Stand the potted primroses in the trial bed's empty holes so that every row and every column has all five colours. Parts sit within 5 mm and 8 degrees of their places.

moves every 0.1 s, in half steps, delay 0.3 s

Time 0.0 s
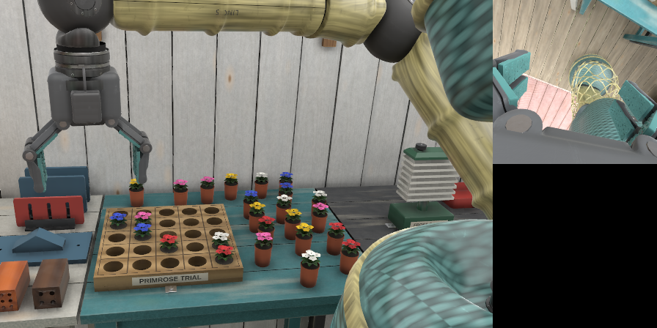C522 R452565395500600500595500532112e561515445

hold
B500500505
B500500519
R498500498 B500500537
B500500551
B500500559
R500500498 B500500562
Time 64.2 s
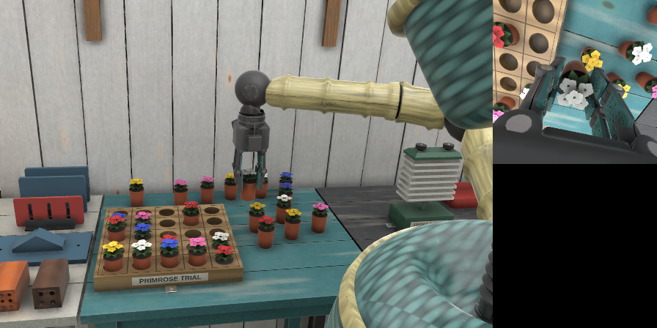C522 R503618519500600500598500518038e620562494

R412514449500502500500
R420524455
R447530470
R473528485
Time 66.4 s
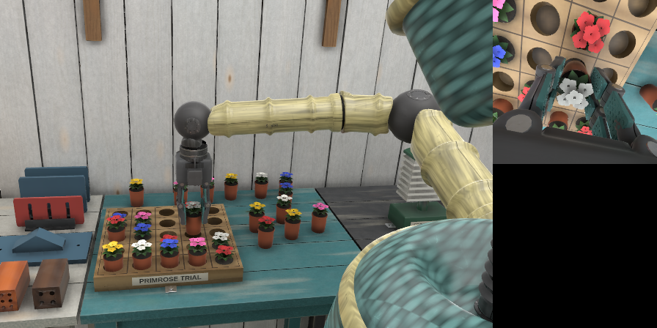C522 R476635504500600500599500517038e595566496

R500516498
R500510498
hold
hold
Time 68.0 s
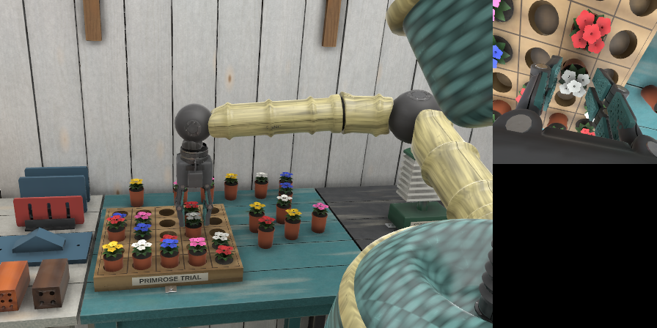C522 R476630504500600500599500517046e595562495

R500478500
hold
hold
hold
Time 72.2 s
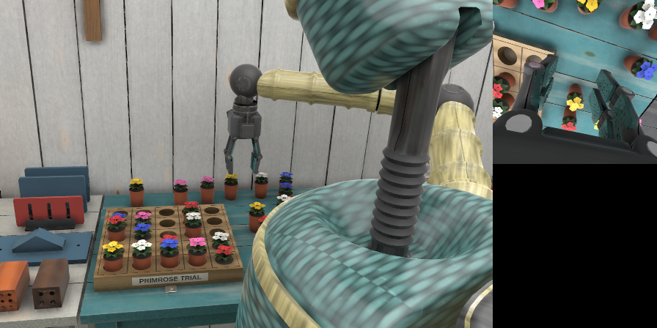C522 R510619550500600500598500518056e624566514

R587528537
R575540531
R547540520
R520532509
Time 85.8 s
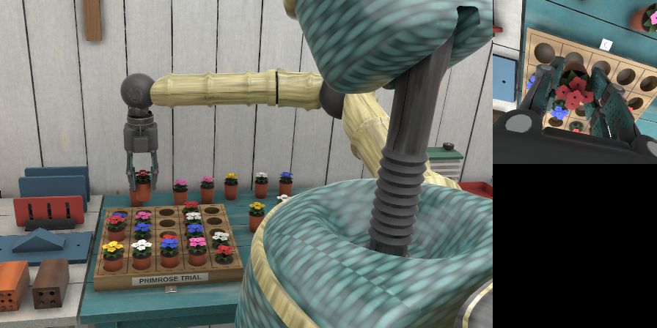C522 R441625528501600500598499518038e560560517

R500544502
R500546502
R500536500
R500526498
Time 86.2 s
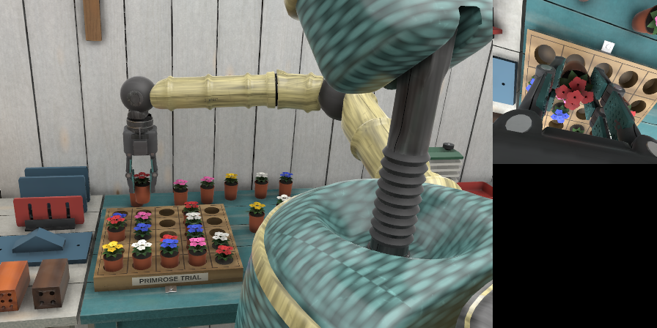C522 R441629528500600500598500518038e559562518

R500524498
R500524500
R500524500
R500516498
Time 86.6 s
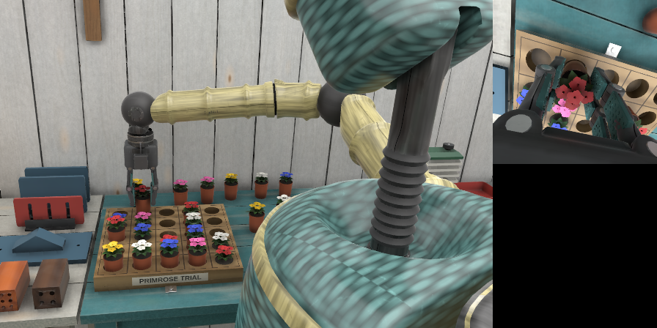C522 R441636528500600500598500518038e559565518

R500508498
hold
hold
R500504500500500500508
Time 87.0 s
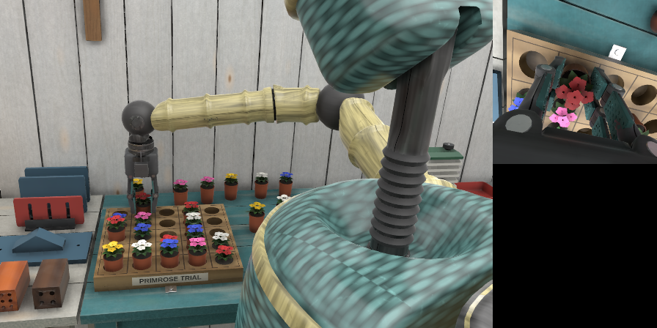C522 R441641528500600500598500518038e559567519

hold
hold
hold
R498486498
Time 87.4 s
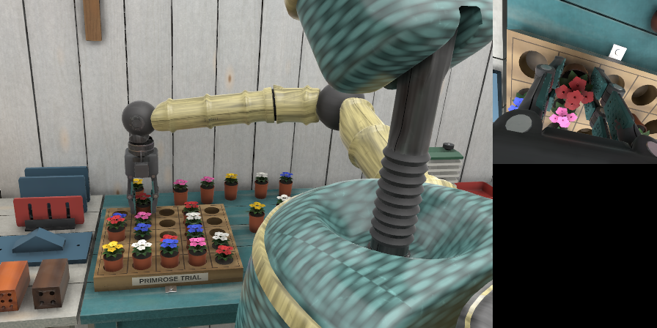C522 R441641528500600500598500518047e559567519

R498468500
R502448502
R506432506
R517438525500500500510
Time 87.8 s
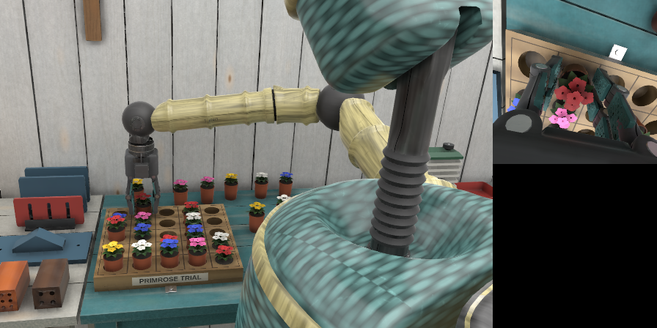C522 R441639528500600500598500518046e559565518

R534462557
R551486578e540510508
R557496590e544518510
R557502588500498500500
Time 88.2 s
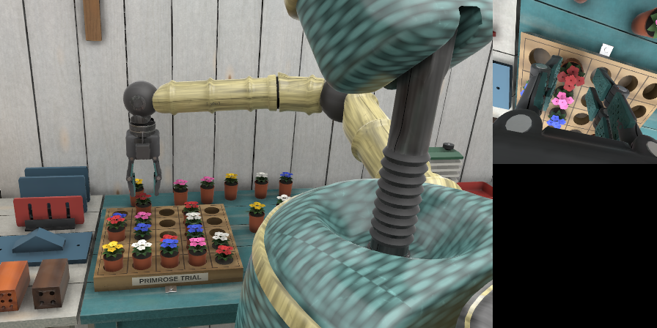C522 R443627532500600501598500518056e563561518

R553506584
R543514568
R528520543
R513518520
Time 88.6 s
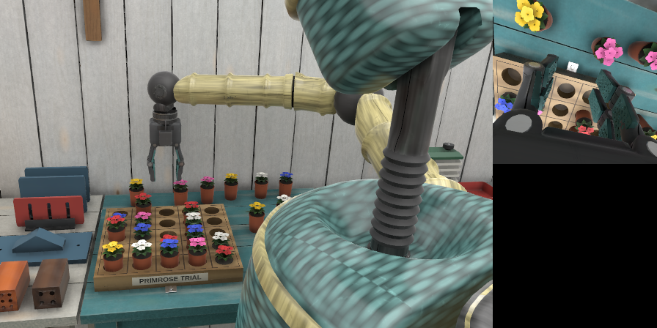C522 R456626551500600500598500519056e572564520

hold
hold
hold
hold
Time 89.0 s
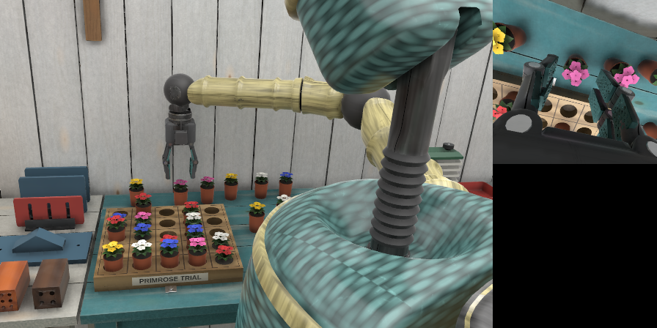C522 R461630560500600500598500519056e574566520

R500524498
R500548498
R500560498
R500554500500500500490
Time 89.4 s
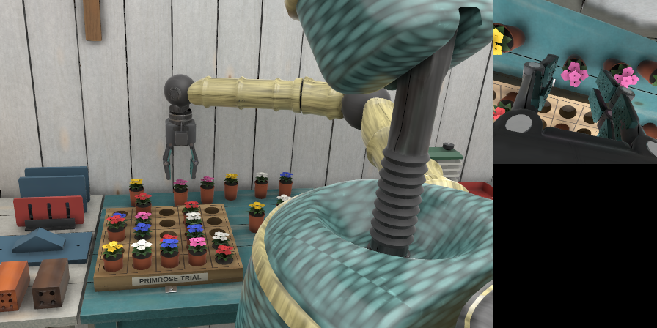C522 R461630560500600500598500519056e574567521

R500536498
R500518498
R500506500
hold
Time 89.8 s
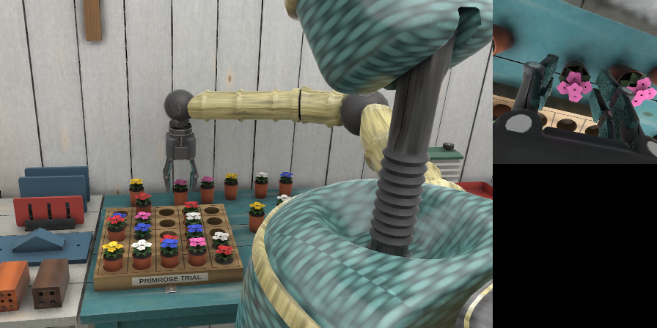C522 R461642560500600500598500518047e574572522

hold
R500498498500500500490
hold
hold
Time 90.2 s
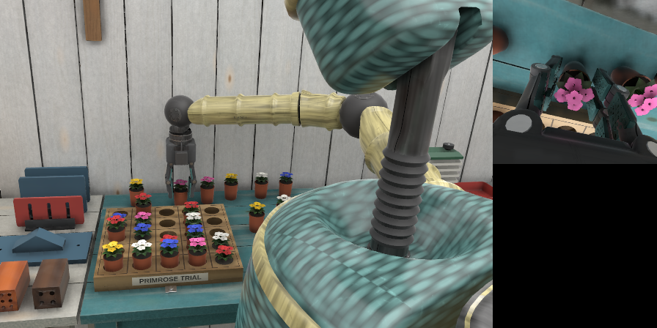C522 R461644560500600500598500518046e574572522

hold
R498496498
R498484498
R500466498
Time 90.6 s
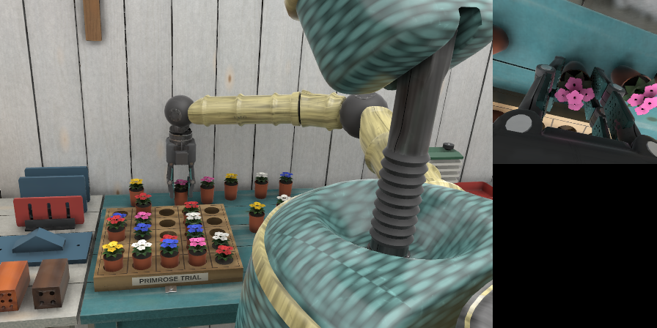C522 R461644559500600500598500518038e574572522

R500440490
R495422480
R490422460
R488436440
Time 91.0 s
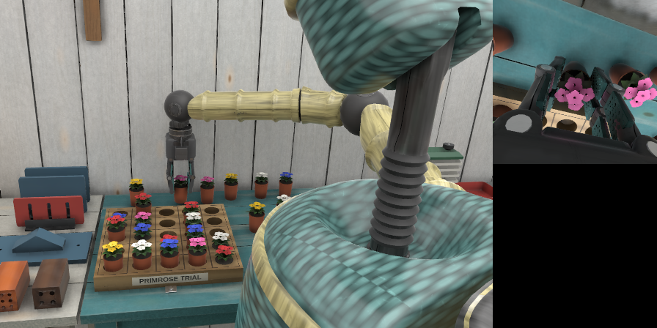C522 R461637559500600500598500518038e575569521

R485456425
R485476417
R483494417498502500500
R485508425
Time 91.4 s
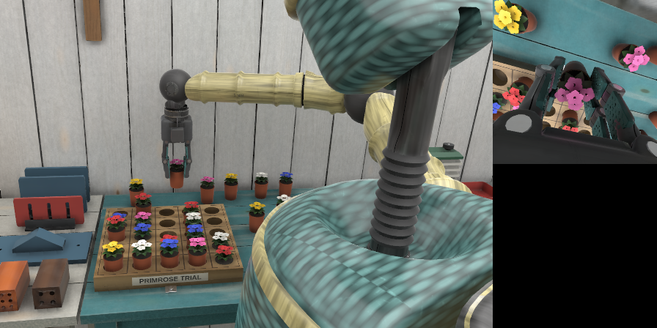C522 R459623547500600501598500518038e575561519

R490516448
R495520474
hold
R500504498
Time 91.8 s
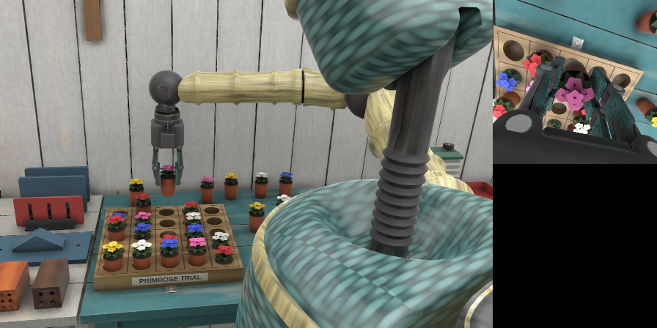C522 R456623531500600500598500518038e575559519

hold
hold
R500524500e498514504
R500544500e498528508
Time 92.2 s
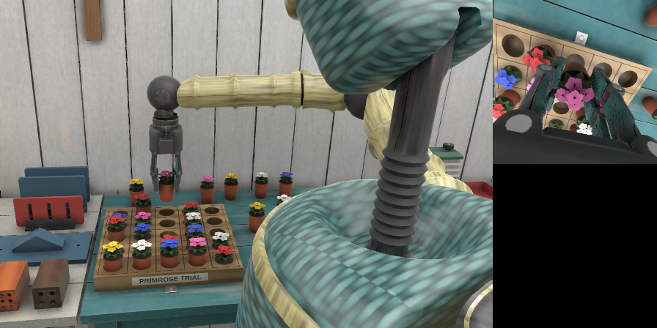C522 R455625530500600500598500518038e575560519

R500546500
R500534500
R500528498
R500524498
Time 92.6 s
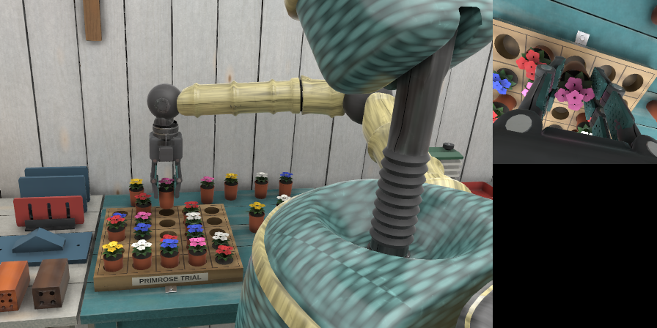C522 R455632531500600500598500518038e575564520

R500524500
R500522500
R500516498
R498508498
